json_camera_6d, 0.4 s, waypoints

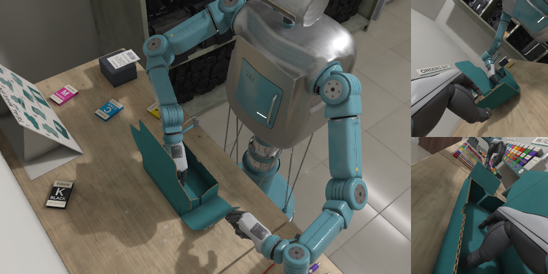R -87 133 1375, -5 64 77, 19 76 -62, 52, tips 15 -1 125, 15 88 128, 6 45 63. L 82 256 1168, -50 19 85, 56 81 15, 21, tips 16 -22 124, 16 -73 125, 6 -43 73. Base. Camera 1169, 5 -63 -77
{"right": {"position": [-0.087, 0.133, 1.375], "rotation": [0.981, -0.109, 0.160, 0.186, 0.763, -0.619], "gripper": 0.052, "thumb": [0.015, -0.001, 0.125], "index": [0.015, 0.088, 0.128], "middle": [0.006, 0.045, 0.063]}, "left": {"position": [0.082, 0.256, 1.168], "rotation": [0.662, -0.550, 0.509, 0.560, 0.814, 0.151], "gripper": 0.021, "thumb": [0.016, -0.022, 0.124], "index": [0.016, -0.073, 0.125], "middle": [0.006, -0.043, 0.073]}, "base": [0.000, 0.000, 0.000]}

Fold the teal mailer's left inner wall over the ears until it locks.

{"right": {"position": [-0.089, 0.140, 1.390], "rotation": [0.982, -0.108, 0.156, 0.183, 0.768, -0.614], "gripper": 0.038, "thumb": [0.016, 0.007, 0.126], "index": [0.015, 0.087, 0.128], "middle": [0.006, 0.045, 0.063]}, "left": {"position": [0.084, 0.270, 1.179], "rotation": [0.606, -0.594, 0.530, 0.541, 0.795, 0.273], "gripper": 0.035, "thumb": [0.015, -0.012, 0.125], "index": [0.015, -0.081, 0.125], "middle": [0.006, -0.043, 0.074]}, "base": [0.000, 0.000, 0.000]}
